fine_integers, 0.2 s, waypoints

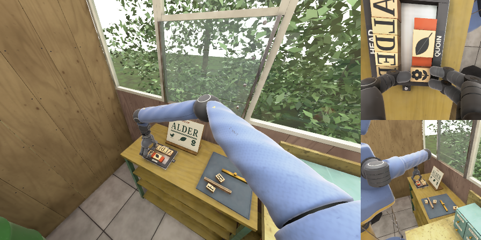R 739 319 882, -1 -1 -100, -93 37 1, 37, tips 0 -32 159, 15 28 161, -15 28 160. Camera 146 10 1653, 81 9 -58, 12 -99 0
73870,31865,88227,17588,-25789,49,3748,0,-3213,15892,1517,2779,16078,-1517,2791,16031

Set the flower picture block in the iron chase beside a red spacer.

73772,31965,88015,17591,-25795,55,2255,0,-2662,15634,1517,2351,15868,-1517,2344,15869
